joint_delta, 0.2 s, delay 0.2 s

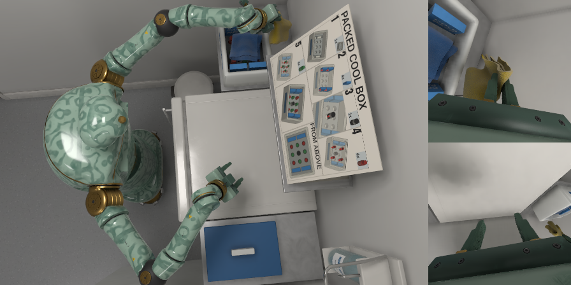R joints 132 55 -92 110 -102 70 8, 599 -163 176, 50 47 -73, -56 82 14, 60. L joints 137 29 -107 48 -132 87 101, 788 394 267, 64 40 -65, 66 14 74, 10. Torso joints 157. Base. Camera 521 -276 1277, 1 21 -98, 100 -5 0

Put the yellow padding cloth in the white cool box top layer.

R499500500500500499500500 L488505475529490489624496 B500500500
